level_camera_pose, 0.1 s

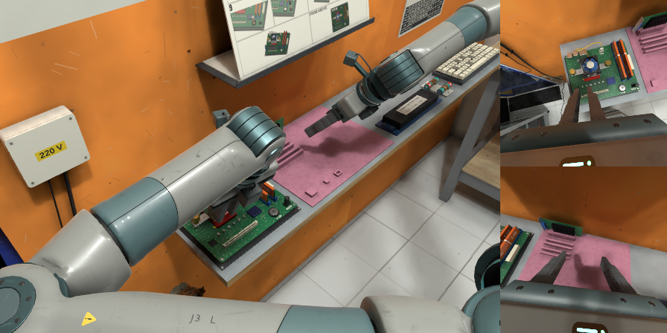R 169 592 831, -47 77 44, 67 -1 74, 86. L -63 571 514, -23 92 31, 80 0 60, 19. Base. Camera 1533, -2 66 75, 100 2 0
R542648458453577544567499574086 L484643378477592531580500560019 B500500500

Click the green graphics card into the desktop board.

R527651456449569552570498571086 L471639368477592533582500557019
